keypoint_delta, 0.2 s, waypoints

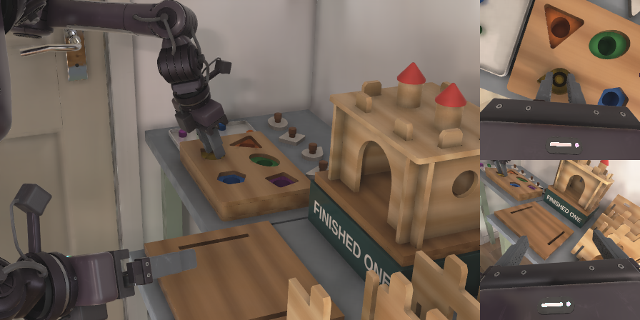R -98 442 644, 62 30 73, 77 -43 -48, 110. L -44 578 1250, 29 93 23, 61 1 -79, 24. Base. Camera 629, 1 43 90, 100 -1 0

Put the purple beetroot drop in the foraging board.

R500500500500499500499499500 L499490501502500498502500498 B500500500
